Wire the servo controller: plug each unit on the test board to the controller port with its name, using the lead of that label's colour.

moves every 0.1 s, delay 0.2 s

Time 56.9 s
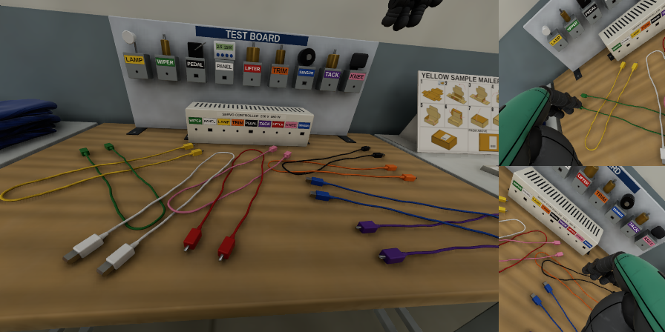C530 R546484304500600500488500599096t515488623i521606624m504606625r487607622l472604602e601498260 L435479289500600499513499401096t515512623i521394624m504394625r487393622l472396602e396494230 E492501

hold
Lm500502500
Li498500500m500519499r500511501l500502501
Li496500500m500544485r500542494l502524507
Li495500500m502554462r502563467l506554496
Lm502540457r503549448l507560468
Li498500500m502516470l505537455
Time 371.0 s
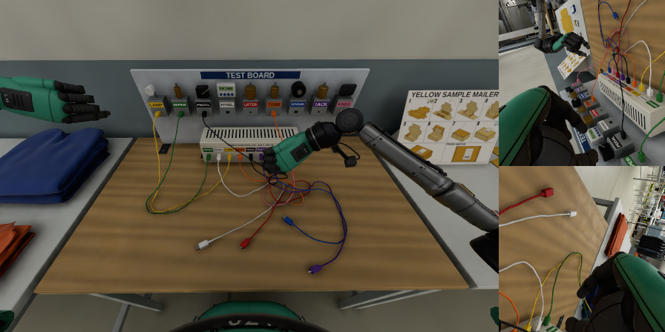C547 R514592342448560561440525424015t515526625i515568626m507544574r490540566l478539559e605571271 L411555345526550583406493534012t516472624i515435626m506457574r490460566l479461559e372530233 E500543

R494509484499482494500
R494509484499482494500
R494510483499483494500
R494510483499483494500
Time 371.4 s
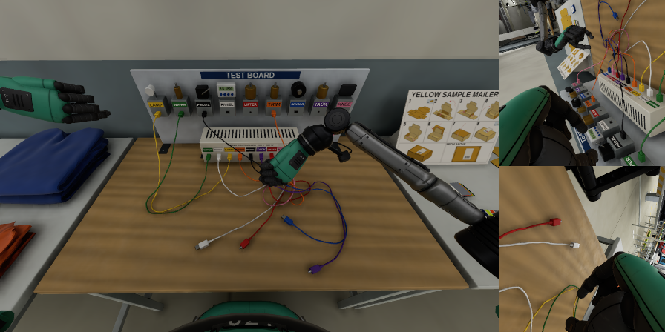C547 R511597334439565545464529411015t515526625i515568626m507544574r490540566l478539559e601571275 L411555345526550583406493534012t516472624i515435626m506457574r490460566l479461559e372530233 E500543

R494510484499483493500
R493509484498483493500
R493510484498483493500
R493510484498483493500e485496513
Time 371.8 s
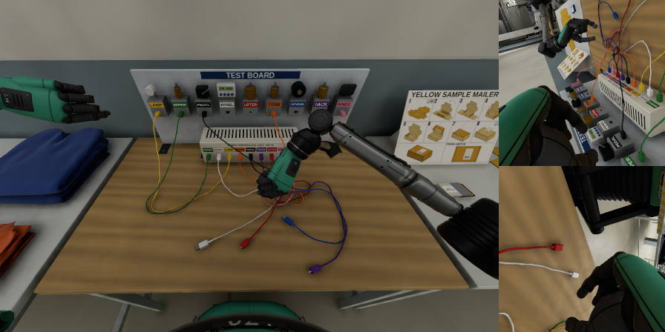C547 R509601327436570530488530405015t515526625i515568626m507544574r490540566l478539559e596571279 L411555345526550583406493534012t516472624i515435626m506457574r490460566l479461559e372530233 E500543

R492509483498483493500
R492509484498483493500
R493510484498483493500
R492509484497483492500e481496512
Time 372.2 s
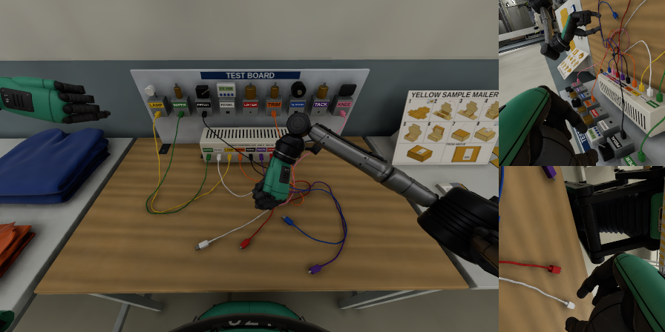C547 R505606319439578510519526405015t515526625i515568626m507544574r490540566l478539559e589570284 L411555345526550583406493534012t516472624i515435626m506457574r490460566l479461559e372530233 E500543

R492509483497483492500e482489515
R492510483497484492500e483484517
R492510484497484492500e481482517
R492510486497484492500e478484515
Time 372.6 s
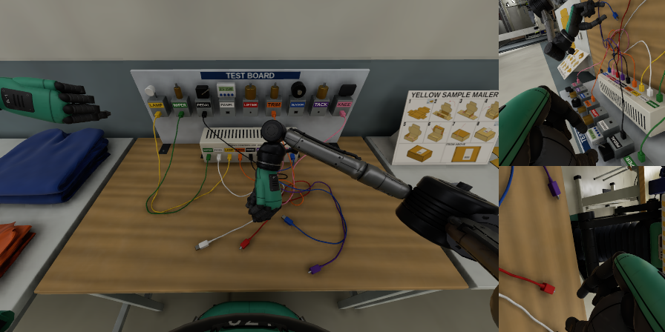C547 R502611311448585492545519413015t515526625i515568626m507544574r490540566l478539559e581568290 L411555345526550583406493534012t516472624i515435626m506457574r490460566l479461559e372530233 E500543

R493511488497486493500e477487512
R495517489498490495500e483493507
R497522492499495497500e488501502
R499525496500498499500e492507499
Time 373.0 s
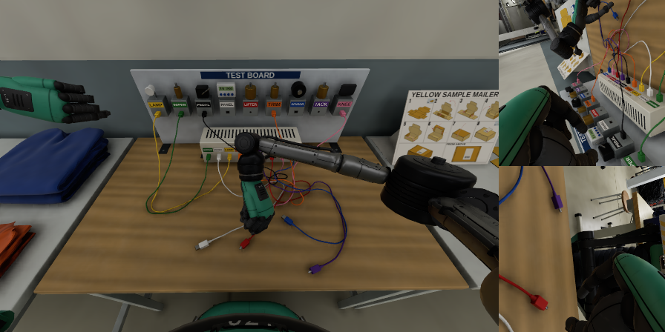C547 R500615305460589479564510424015t515526625i515568626m507544574r490540566l478539559e572562296 L411555345526550583406493534012t516472624i515435626m506457574r490460566l479461559e372530233 E500543

R500524499
R500515499500500500500
hold
R500500500
